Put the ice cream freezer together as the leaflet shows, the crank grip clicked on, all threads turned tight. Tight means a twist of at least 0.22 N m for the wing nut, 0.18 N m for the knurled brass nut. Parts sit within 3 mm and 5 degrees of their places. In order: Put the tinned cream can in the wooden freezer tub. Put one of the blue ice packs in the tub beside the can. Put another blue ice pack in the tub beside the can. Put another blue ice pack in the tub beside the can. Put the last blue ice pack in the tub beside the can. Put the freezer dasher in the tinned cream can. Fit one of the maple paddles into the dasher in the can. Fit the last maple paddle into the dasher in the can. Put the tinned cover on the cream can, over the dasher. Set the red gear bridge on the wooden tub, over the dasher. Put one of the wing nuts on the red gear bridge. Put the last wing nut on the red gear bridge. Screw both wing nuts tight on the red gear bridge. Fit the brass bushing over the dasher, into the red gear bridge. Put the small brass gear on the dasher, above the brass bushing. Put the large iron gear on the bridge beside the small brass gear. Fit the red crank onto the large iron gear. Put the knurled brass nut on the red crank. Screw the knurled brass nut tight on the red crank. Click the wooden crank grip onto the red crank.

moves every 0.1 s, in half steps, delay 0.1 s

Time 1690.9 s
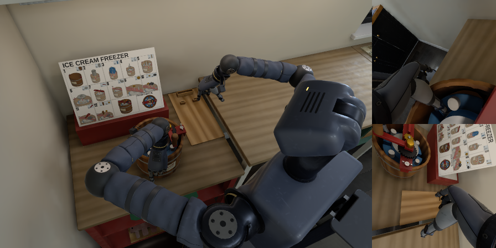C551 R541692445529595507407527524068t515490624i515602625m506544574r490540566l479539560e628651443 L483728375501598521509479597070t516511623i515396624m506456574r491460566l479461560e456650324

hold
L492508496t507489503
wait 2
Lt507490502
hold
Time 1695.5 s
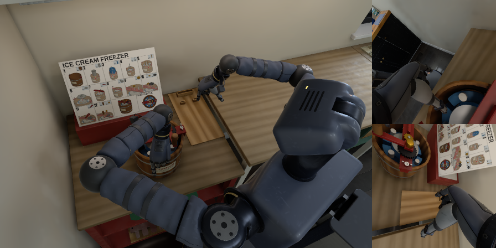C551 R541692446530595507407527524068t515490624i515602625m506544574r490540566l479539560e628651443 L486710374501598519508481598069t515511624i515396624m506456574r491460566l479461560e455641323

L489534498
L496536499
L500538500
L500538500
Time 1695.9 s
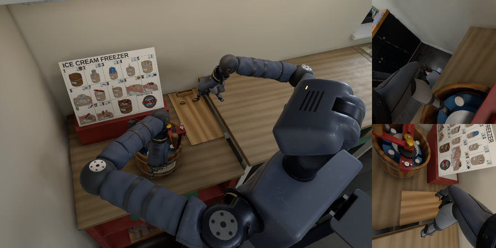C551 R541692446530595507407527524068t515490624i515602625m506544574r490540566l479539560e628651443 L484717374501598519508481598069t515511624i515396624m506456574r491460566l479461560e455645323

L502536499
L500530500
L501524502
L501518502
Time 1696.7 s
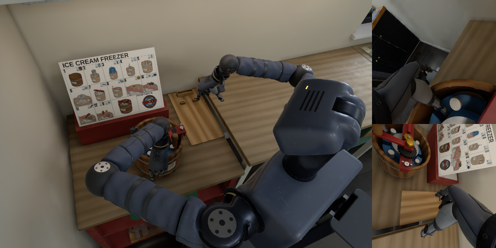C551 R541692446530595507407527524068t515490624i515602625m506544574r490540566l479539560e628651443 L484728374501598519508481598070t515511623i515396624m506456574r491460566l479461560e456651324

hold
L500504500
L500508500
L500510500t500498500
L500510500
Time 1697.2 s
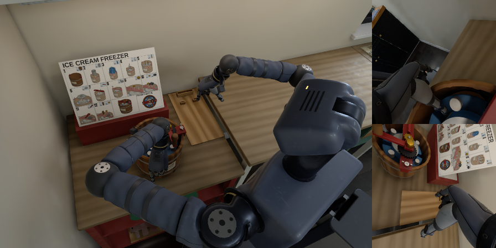C551 R541692446530595507407527524068t515490624i515602625m506544574r490540566l479539560e628651443 L484728374501598520508480598071t515512623i515396624m506456574r491460566l479461560e456651324

Lt500496501
L499510496t500494502
L496510495t500494502
Lt500493502
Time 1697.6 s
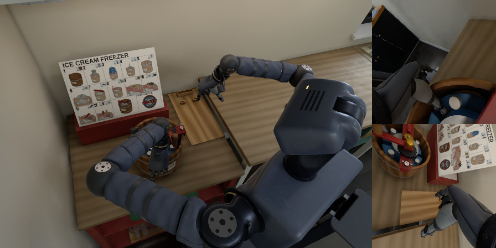C551 R541692446530595507407527524068t515490624i515602625m506544574r490540566l479539560e628651443 L484728375501598520508480598072t515514622i515396624m506456574r491460566l479461560e456651324

L494510494
hold
L491510492t500495501
Lt500497501
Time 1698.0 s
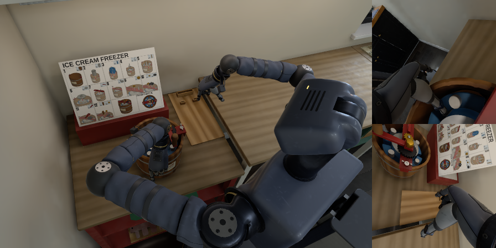C551 R541692446529595507407527524068t515490624i515602625m506544574r490540566l479539560e628651443 L484728375501598520508480598072t515513622i515396624m506456574r491460566l479461560e456651324

L490510491t500498500
L490510491t501499500
Lt502499500
hold
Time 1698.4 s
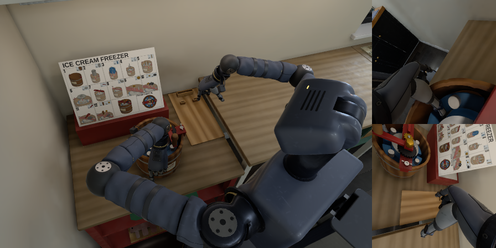C551 R541692446529595507407527524068t515490624i515602625m506544574r490540566l479539560e628651443 L483728375500598520509480598075t512517620i515396624m506456574r491460566l479461560e456651324

hold
L493508492t503498502
L494506494t504497502
hold
hold
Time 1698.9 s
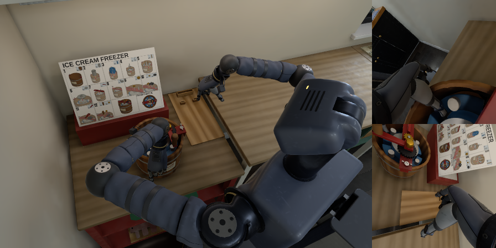C551 R541692446530595507407527524068t515490624i515602625m506544574r490540566l479539560e628651443 L483729375501598519509481598077t514518620i515396624m506456574r491460566l479461560e456651324

L496502495
L496502495
L496502495
Le499496498
L499500496
Lt501497501
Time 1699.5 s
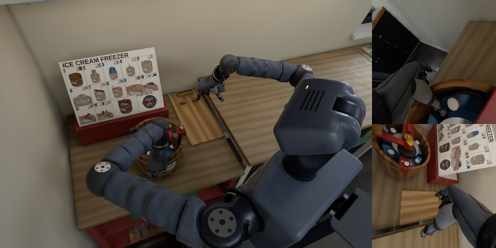C551 R541692446530595507407527524068t515490624i515602625m506544574r490540566l479539560e628650443 L483728375501598519508481598076t515517620i515396624m506456574r491460566l479461560e456650324

L499500496
hold
L499498496
L499494496t499497501
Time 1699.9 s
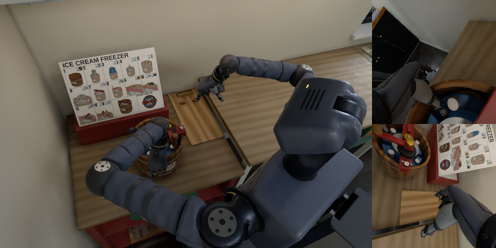C551 R541692446530595507407527524068t515490624i515602625m506544574r490540566l479539560e628650443 L483728375501598519508481598076t516517620i515396624m506456574r491460566l479461560e456650324

L501490496
L501484496502500499500
L503476497t499499500
L504468499t500498502
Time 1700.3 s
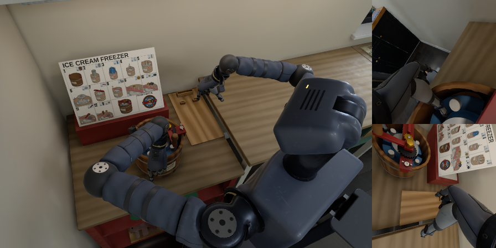C551 R541692446530595507407527524068t515490624i515602625m506544574r490540566l479539560e628650443 L483725374501598520508480598073t515514621i515396624m506456574r491460566l479461560e455649323

L504464501t500497502
L503464501t500497502
L500464500
L500464500e497476497
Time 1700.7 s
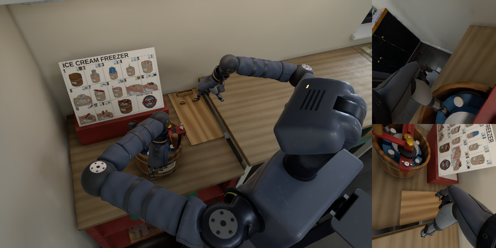C551 R541692446530595507407527524068t515490624i515602625m506544574r490540566l479539560e628650443 L484718374501598520508480598070t515511623i515396624m506456574r491460566l479461560e455646322

L500466500
L500468500
L500480500
L500494500
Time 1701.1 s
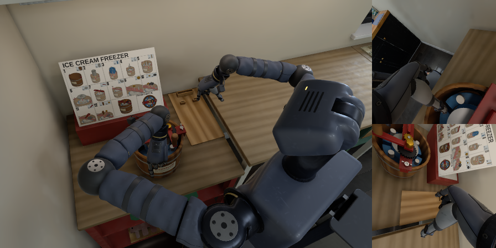C551 R541692446530595507407527524068t515490624i515602625m506544574r490540566l479539560e628651443 L484711374501598520508480598069t515511623i515396624m506456574r491460566l479461560e454642322

hold
hold
L499516496
L497530492
L497536492
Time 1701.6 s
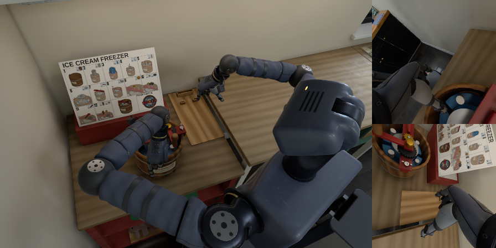C551 R541692446530595507407527524068t515490624i515602625m506544574r490540566l479539560e628651443 L484714373501598520508480598069t515511623i515396624m506456574r491460566l479461560e454643321

L499536496
L499536498
L500536500
L500532500
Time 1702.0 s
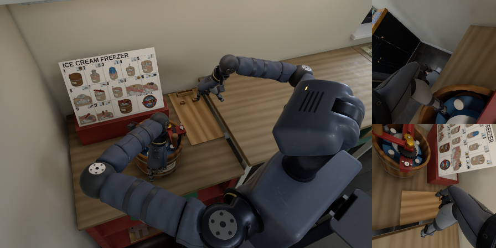C551 R541692446530595507407527524068t515490624i515602625m506544574r490540566l479539560e628651443 L483720373501598520508480598069t515511623i515396624m506456574r491460566l479461560e454646321

L500526500
L500522500e501502502
L500518500
L500512500
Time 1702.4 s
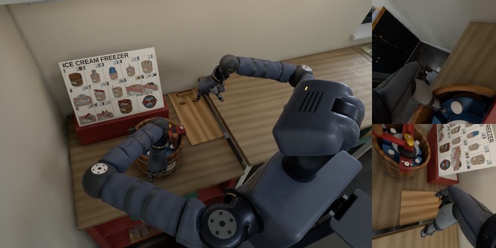C551 R541692446530595507407527524068t515490624i515602625m506544574r490540566l479539560e628651443 L483726373501598520508480598070t515511623i515396624m506456574r491460566l479461560e455649322

L501510497
hold
L499504498t501498501
Lt501497501
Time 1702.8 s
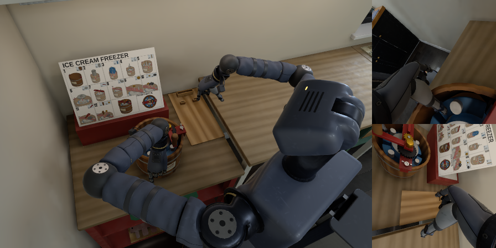C551 R541692446530595507407527524068t515490624i515602625m506544574r490540566l479539560e628651443 L483727373501598520508480598071t515513623i515396624m506456574r491460566l479461560e455649323

hold
Lt501497501
L501504497t501496501
L501506496
L499508496t500496501
L499510498t500495502
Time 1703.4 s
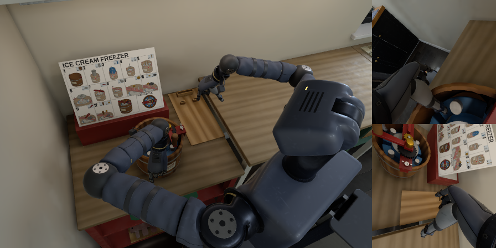C551 R541692446530595507407527524068t515490624i515602625m506544574r490540566l479539560e628651443 L483728373501598520508480598071t516512623i515396624m506456574r491460566l479461560e455650323

Lt500494502
L499508498t500493502
Lt500492502
L496508495
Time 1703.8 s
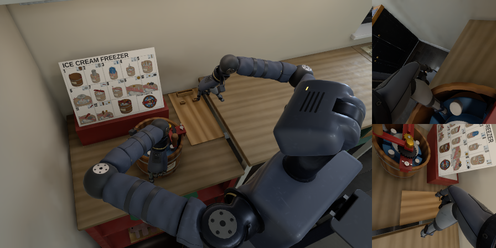C551 R541692446529595507407527524068t515490624i515602625m506544574r490540566l479539560e628651443 L483728373501598521508479597071t515512623i515396624m506456574r491460566l479461560e455650323

L494508496t500492502
hold
L494506496t502491503
Lt502490503
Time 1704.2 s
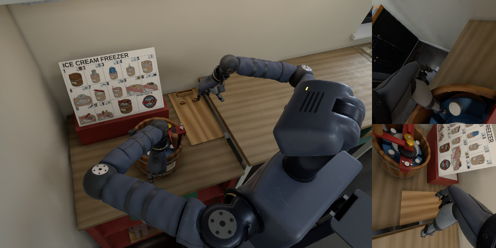C551 R541692446530595507407527524068t515490624i515602625m506544574r490540566l479539560e628651443 L483728373501598521508479597072t514513622i515396624m506456574r491460566l479461560e455650322

L494508496496498499500
Lt503490503
hold
Lt504490503
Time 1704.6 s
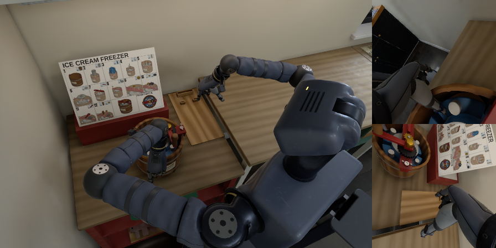C551 R541692446529595507407527524068t515490624i515602625m506544574r490540566l479539560e628651443 L483728373501598521508479598071t513512623i515396624m506456574r491460566l479461560e455650322

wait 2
L494510494t505491502
hold
L491508492
Lt505492502
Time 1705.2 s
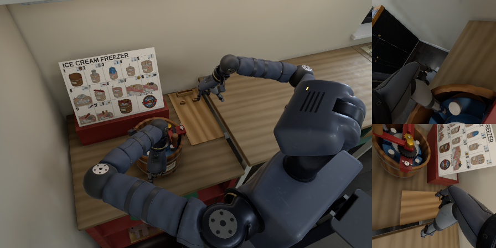C551 R541692446529595507407527524068t515490624i515602625m506544574r490540566l479539560e628651443 L482728373501598521508479598071t514512623i515396624m506456574r491460566l479461560e455650322

L495508497t505493502
Lt505494501
hold
hold
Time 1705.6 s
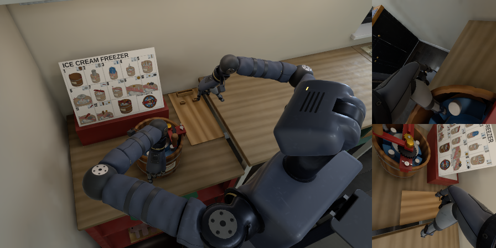C551 R541692446529595507407527524068t515490624i515602625m506544574r490540566l479539560e628651443 L482728373501598521508479597071t514512622i515396624m506456574r491460566l479461560e455650322

Lt505496501
hold
hold
Lt506496501
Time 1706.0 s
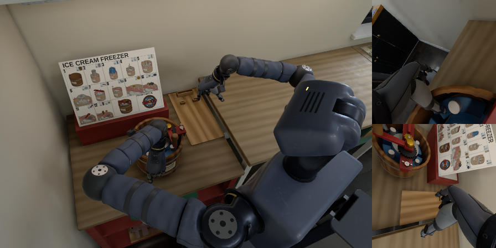C551 R541692446529595507407527524068t515490624i515602625m506544574r490540566l479539560e628651443 L482728373502598521508479597070t514511622i515396624m506456574r491460566l479461560e455650322

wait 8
Lt506496501
hold
hold
hold
hold
Lt507495501
hold
hold
Lt506496501
hold
hold
hold
hold
L495506497
hold
hold
L497506499
L497504499
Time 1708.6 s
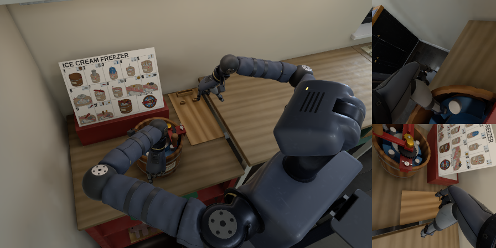C551 R541692446529595507407527524068t515490624i515602625m506544574r490540566l479539560e628651443 L482728373502598521508479597070t515511622i515396624m506456574r491460566l479461560e455650322

hold
L496504499
hold
Lt504496501
L497502499
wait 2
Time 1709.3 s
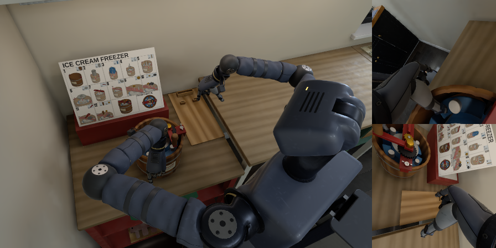C551 R541692446530595507407527524068t515490624i515602625m506544574r490540566l479539560e628651443 L482728373501598520508480598069t517510623i515396624m506456574r491460566l479461560e455650322

L498502501t503497501
L498500501
Lt502496500
L498496501
L500494500t500497500
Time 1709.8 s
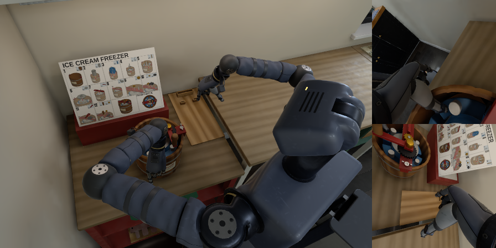C551 R541692446530595507407527524068t515490624i515602625m506544574r490540566l479539560e628651443 L482728373501598520508480598068t518510623i515396624m506456574r491460566l479461560e455650322

L503490501
L504482501t498502501
L506474498t498503501
L505468496t498503501
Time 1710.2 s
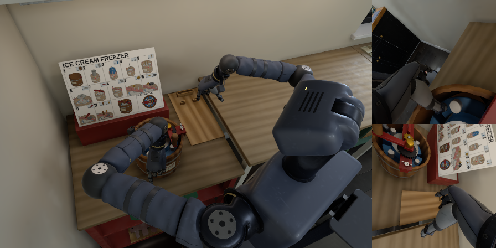C551 R541692446530595507407527524068t515490624i515602625m506544574r490540566l479539560e628651443 L482725373501598519507481598066t517507623i515396624m506456574r491460566l479461560e455649322

L504466499
L502466499
L500466500
L500466500
